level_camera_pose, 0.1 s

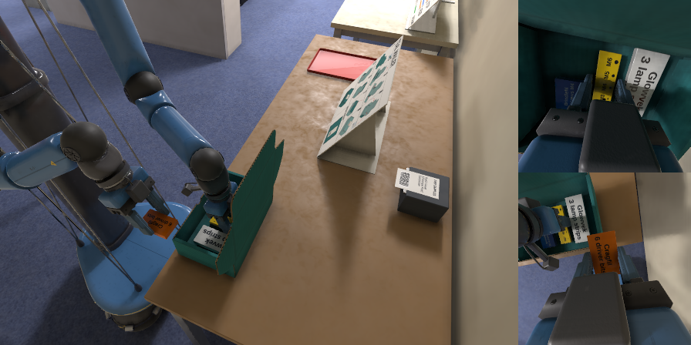R -237 586 369, 37 91 -17, -42 0 -91, 47. L -76 727 449, 19 98 -8, -40 0 -92, 44. Base. Camera 1547, 0 75 66, 100 0 0
R441647342537591483458500409047 L481682362519598492460500408044 B500500500

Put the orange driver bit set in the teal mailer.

R441646342537591483458500409037 L481678362
